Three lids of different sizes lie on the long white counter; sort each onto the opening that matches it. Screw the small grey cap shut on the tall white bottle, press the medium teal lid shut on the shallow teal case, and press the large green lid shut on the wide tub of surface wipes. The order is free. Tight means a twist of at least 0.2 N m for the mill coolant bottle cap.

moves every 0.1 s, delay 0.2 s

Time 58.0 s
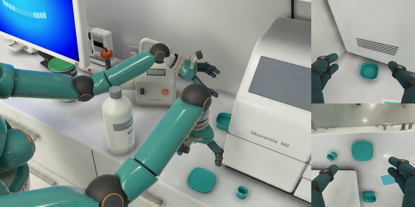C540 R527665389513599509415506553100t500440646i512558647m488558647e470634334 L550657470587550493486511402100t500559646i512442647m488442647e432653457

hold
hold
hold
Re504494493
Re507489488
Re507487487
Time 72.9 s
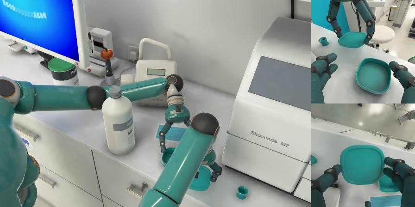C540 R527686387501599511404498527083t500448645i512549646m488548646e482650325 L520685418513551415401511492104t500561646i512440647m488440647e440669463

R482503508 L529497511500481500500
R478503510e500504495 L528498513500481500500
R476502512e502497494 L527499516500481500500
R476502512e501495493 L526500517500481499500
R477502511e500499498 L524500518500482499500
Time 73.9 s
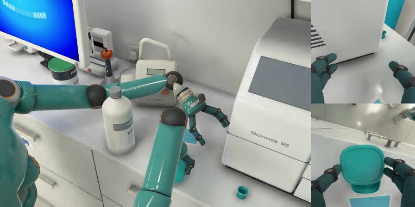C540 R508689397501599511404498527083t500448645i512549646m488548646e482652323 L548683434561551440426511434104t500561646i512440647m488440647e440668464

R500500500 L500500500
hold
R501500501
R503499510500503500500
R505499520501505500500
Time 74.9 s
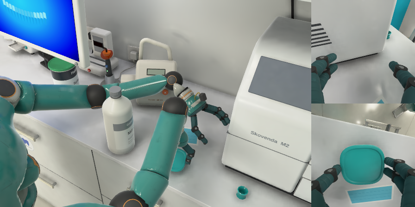C540 R510689409502599511405498531083t500448645i512549646m488548646e480648334 L549683435563551442428511431104t500561646i512440647m488440647e440668464

R502503507
R502501506
R502500505
R502501503
R501503502
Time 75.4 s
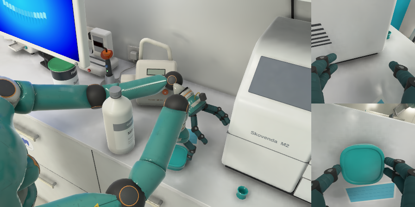C540 R512691414502599511405498531083t500448645i512549646m488548646e477647341 L549683435563551442428511431104t500561646i512440647m488440647e440668464

R501504502498500501500
R500504502495500502500
R500503502493500502500
R500503500494500501500
R500502500496500501500
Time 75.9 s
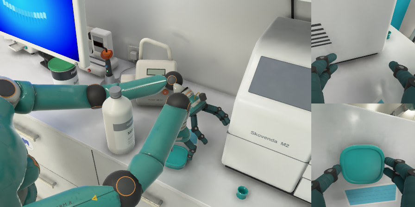C540 R512693415500600506405498531083t500448645i512549646m488548646e476645346 L549683435563551442428511431104t500561646i512440647m488440647e440668464

hold
hold
hold
R500501499t500517500i500486500m500486500
R500500499t500501500i500500501m500500501
Rt500499500i500501500m500501500
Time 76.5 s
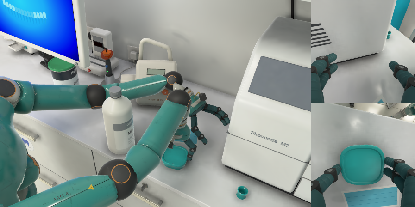C540 R512693415499600501405499531083t500448645i512549646m488548646e473642351 L549683435563551442428511431104t500561646i512440647m488440647e440668464

R500500499t500498500i500502500m500502500
R500497499t500497500i500503500m500503500
R500493500t500497500i500504500m500504500
R500491500t500498500i500503500
R500492500t500501500
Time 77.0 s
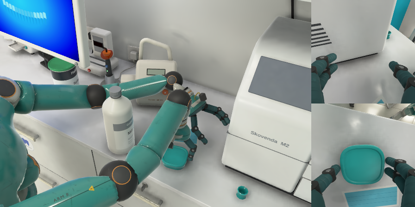C540 R512692415499600501405498531090t500444645i512552647m488552647e473642351 L549683435563551442428511431104t500561646i512440647m488440647e440668464

R500495500t500501500
Rt500501500
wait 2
Rt500509500i500492500m500492500
Rt500512500i500489500m500489500
Rt500511500i500489500m500489500
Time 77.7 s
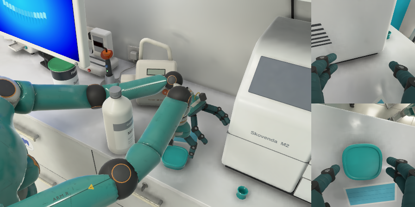C540 R512689415499600501405498531092t500445645i512554647m488554647e473640351 L549683435563551442428511431104t500561646i512440647m488440647e440668464

Ri500488500m500488500
R500501499t500504500i500489500m500489500
Rt500504500i500495500m500495500
Rt500507500i500496500m500496500
Rt500505500
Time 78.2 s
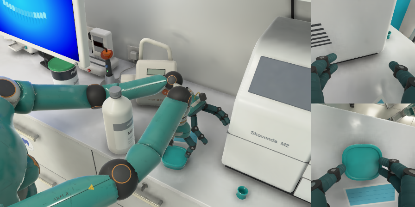C540 R512690414499600501405498531062t500457645i512537647m488537647e473641351 L549683436563551442428511431104t500561646i512440647m488440647e440668464

Rt500505500
R500501500t500506499i500494499m500494499
Rt500502500i500499500m500499500
R500501501
R500504501
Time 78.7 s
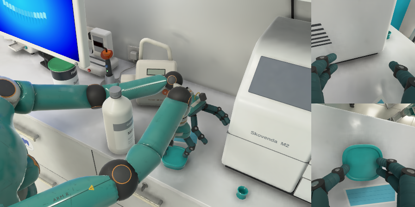C540 R512690414499600501405498531050t500466645i512533646m488533646e473641350 L549683435563551442428511431104t500561646i512440647m488440647e440668464

R500508500
R500510500
R501514500
Ri500501500m500501500
R500513499
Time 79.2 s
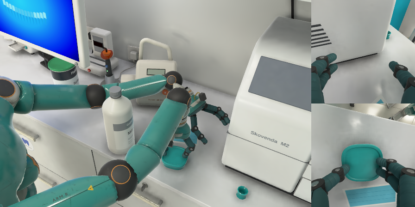C540 R512691415499600502405499531051t500465645i512533646m488533646e473641351 L549683435564551442428511431104t500561646i512440647m488440647e440668464

Ri500501501
hold
R501508499t500500501i500502501m500502501
R501503499
R500500499t500499501i500502501
R500498499
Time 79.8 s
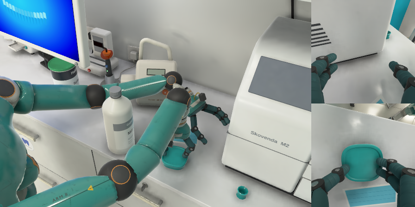C540 R512691415499600501405499531051t500465645i512534646m488534646e473641351 L549683435563551442428511431104t500561646i512440647m488440647e440668464

R500496499i500500501
R500496500i500499500m500499500
hold
hold
R501492498t500496500i500504500m500504500 L494501494500505500500
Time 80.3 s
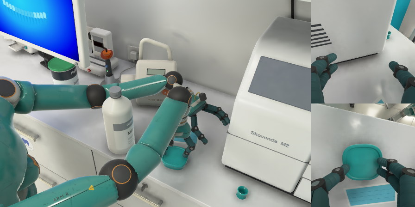C540 R512689414499600501405498531053t500464646i512535647m488535647e473641351 L549683435563551442428511431104t500561646i512440647m488440647e440668464

R502484494501501499500t500488500i500512500m500512500 L488500488500510500500
R506480485502502498500t500480500i500520500m500520500 L483500483500514499500
R510481476503503497500t500481500i500520500m500520500 L479500481500517500500
R513481468504504496500t500487499 L476501482500518500500
R515482464504504496500i500506499m500506499 L474501483500519500500
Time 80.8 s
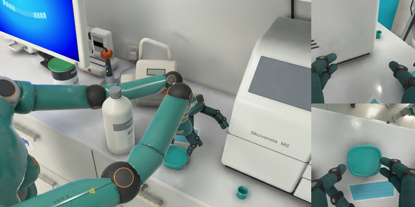C540 R513683411501600503405500533074t500454646i512545647m488545647e476640346 L544683431556550434420511441104t500561646i512440647m488440647e440669464

R515484463504504496500e513499459 L473503485500519500500
R514486466503504496500 L472503487500519500500
R512488471502503497500 L472504489500519501500
R510490476502502498500 L472504492500519501500
R508492482502501499500 L472505494500518500500
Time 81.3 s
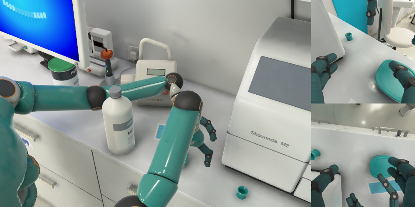C540 R521674393510599510408505540099t500441645i512558647m488558647e483640324 L530684421530550419405512472104t500561646i512440647m488440647e440669463

R505494487501501499500e502495487 L473506495500517500500
R502497494e501495493 L479506498500514501500
R501499498 L485504499499510501500
L492503499500505500500
L498502500
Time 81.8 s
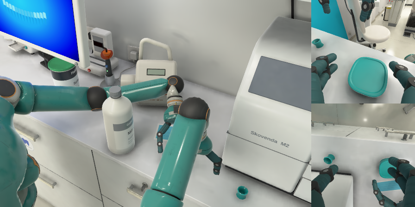C540 R525670384513598512410506542100t500441645i512558646m488558646e485639315 L515687417502550414401511504104t500561646i512440647m488440647e440669462

hold
hold
L501506500
L502512501
L502514501500500501500
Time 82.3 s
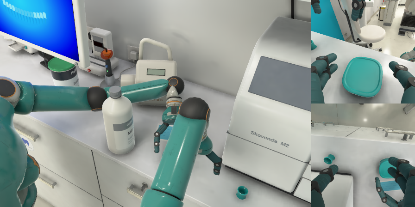C540 R525670384513598512410506542100t500441645i512558646m488558646e485639315 L513687417499550414401511508104t500561646i512440647m488440647e441669462

L501512501
L501509500
L500507500
L500503500
hold
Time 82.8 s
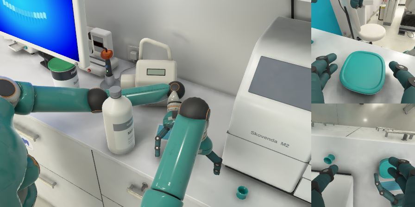C540 R525670384513598512410506542100t500441645i512558646m488558646e485639315 L513694417498550414401510508104t500561646i512440647m488440647e441670460

hold
Lt500496500i500504500m500503500
Lt500488500i500512500m500511500
Li500512500
Lt500491500i500505500m500510500
Lt500506500i500505500m500498500
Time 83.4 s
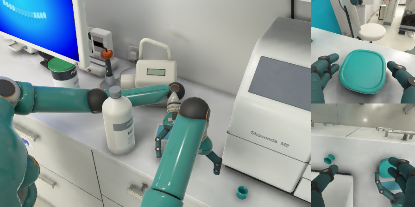C540 R525670384513598512410506542100t500441645i512558646m488558646e485639315 L513694417498550414401510508091t500554646i512447647m488446647e441670460

Lt500503500i500502500m500502500
Lt500497500i500505500m500505500
Lt500488500i500509500m500511500
Li500509500m500511500
Lt500489500i500508500m500512500
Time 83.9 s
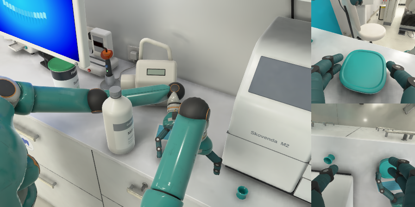C540 R525670384513598512410506542100t500441645i512558646m488558646e485639315 L513694417498550414401510508086t500554646i512454647m488449647e441670460

Lt500489500i500505500m500514500
Li500504500m500515500
Lt500489500
Lt500490500m500513500
Lt500493500i500499500m500511500
L501500500t500495500i500496500m500509500
L506496500500497500500t500497500i500495500m500508500
L513492500500493500500
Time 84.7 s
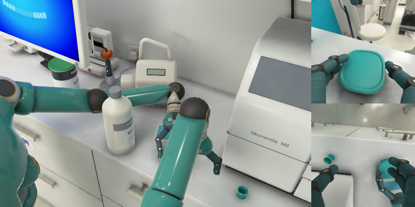C540 R525670384513598512410506542100t500441645i512558646m488558646e485639315 L513694417498550414401510508078t500552645i512464647m488448647e441670460

L520492501500488500500e500497504
L526494502500484500500t500494501i500500499m500509500e498498504
L528496505499482500500t500492501i500502500m500510500
L529498507499481500500
L527501509500481500500t500492500
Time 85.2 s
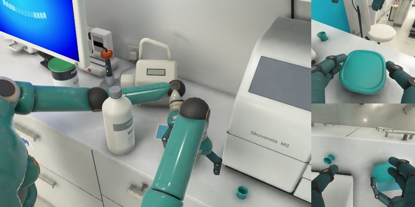C540 R525670384512598512410506542100t500441645i512558646m488558646e485639315 L522692418512550415401510492082t500553645i512460646m488449646e441669461

L526500512500481500500
L524499515500482500500t500493500i500499500m500509500
L522499517500482499500t500495500
L519500519500481499500i500498500m500508500
L516501521500481500500t500496500
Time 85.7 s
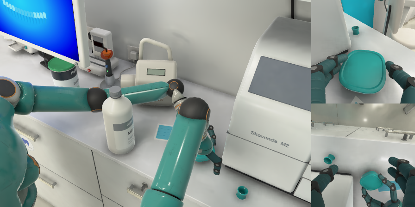C540 R525670384513598512410506542100t500441645i512558646m488558646e485639315 L537691424541550424410510458080t500553645i512462647m488449646e440670461

L515500524500482500500
L514500526500482500500t500494500
L513501526500482500500
L513500525500482500500i500501500m500508500
L516500526499481500500t500493500m500509500
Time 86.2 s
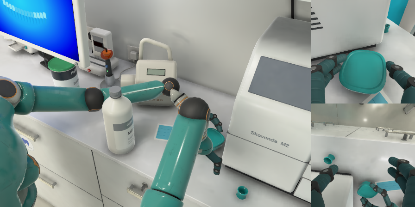C540 R525670384513598512410506542100t500441645i512558646m488558646e485639315 L547691438565550443430510429082t500554645i512460646m488449646e436673465

L518500524500482500500
L520501522500482500500
L521501520500483500500t500494501
L519502518500484500500m500508501
L516503516500486500500t500495500i500499500
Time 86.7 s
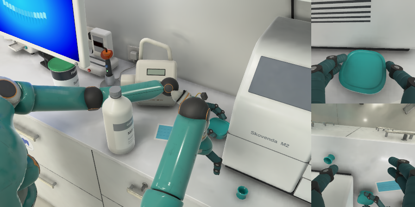C540 R525670384513598512410506542100t500441645i512558646m488558646e485639315 L556691452580550468458510410081t500553645i512461647m488449646e436672466

L511505514500489500500m500508500
L507505513501491500500t500493500i500501500m500510500e503496498
L504505510501493500500t500492501i500502500m500511500
L502504507500495500500m500510500
L500504502i500501500m500509500
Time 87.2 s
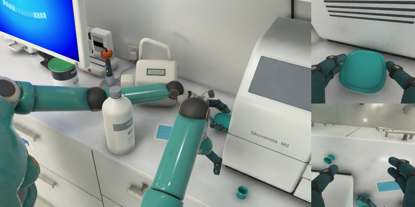C540 R525670384513598512410506542100t500441645i512558646m488558646e485639315 L564693461586550488480510402081t500553645i512460647m488449646e440670462

L500502501t500494500i500499500
Lm500508500
Lt500495500i500498500
Lt500496500i500499500m500506500
Lt500499500m500502500
Lt500501500m500499500
Lt500502500i500498500m500498500
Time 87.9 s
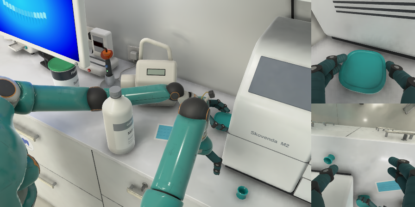C540 R525670384513598512410506542100t500441645i512558646m488558646e485639315 L564695463586550491484510402082t500553645i512461647m488449646e440670462

Lt500503500i500497500m500497500
Lt500504500i500495500m500496500
Lt500510500i500481500m500489500
Lt500510500i500478500m500487500
Lt500507500m500492500
Lm500498500
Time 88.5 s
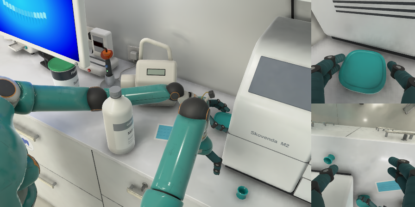C540 R525670384513598512410506542100t500441645i512558646m488558646e485639315 L564695463586550491484510402094t500559645i512454647m488443646e440670462

Lm500501500
Lt500499500
hold
hold
hold
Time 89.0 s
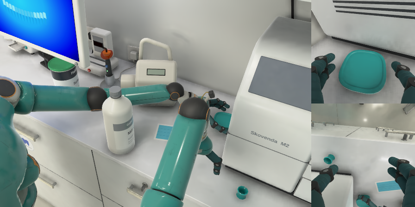C540 R525670384513598512410506542100t500441645i512558646m488558646e485639315 L564695463586550491484510402112t500565645i512437647m488436646e440670462

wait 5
L500499500
L500493500
L498485500
L493477502
L488474504
R500500500 L483473505
L480475507
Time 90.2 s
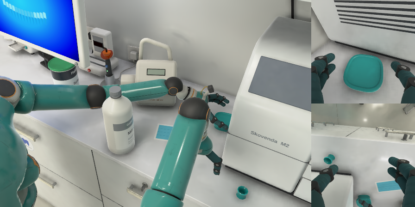C540 R525670384513598512410506542100t500441645i512558646m488558646e485639315 L562687464586550491485510402112t500565645i512437647m488436646e439669464

L480479507
L482482506
L485487504
L489491503
L495495502
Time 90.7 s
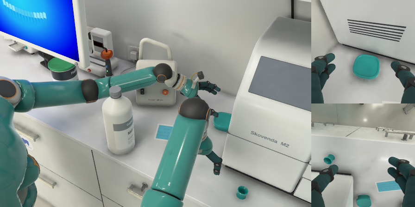C540 R525670384513598512410506542100t500441645i512558646m488558646e485639315 L552675467586550492485510402112t500565645i512437647m488436646e432669473

hold
hold
hold
hold
hold
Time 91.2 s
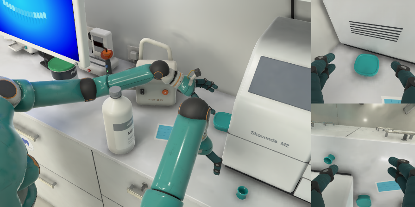C540 R525670384513598512410506542100t500441645i512558646m488558646e485639315 L550673467586550491484510402112t500565645i512437647m488436646e430669476

hold
hold
hold
hold
hold
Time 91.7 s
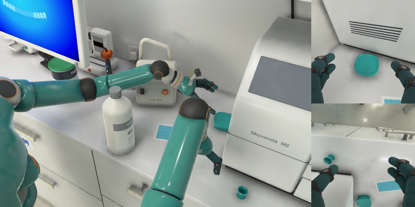C540 R525670384513598512410506542100t500441645i512558646m488558646e485639315 L550673467586550491484510402112t500565645i512437647m488436646e430669476

done
